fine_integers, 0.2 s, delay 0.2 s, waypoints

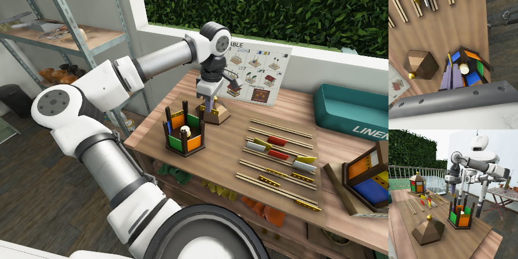R 673 39 211, -1 -1 -100, -96 29 0, 2. Base. Camera 247 14 577, 65 12 -75, 18 -98 0
67304,3917,21121,18697,-25133,52,228,0,0,0

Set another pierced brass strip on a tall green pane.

72858,10041,20644,18245,-25616,-48,28,-44,-42,-2
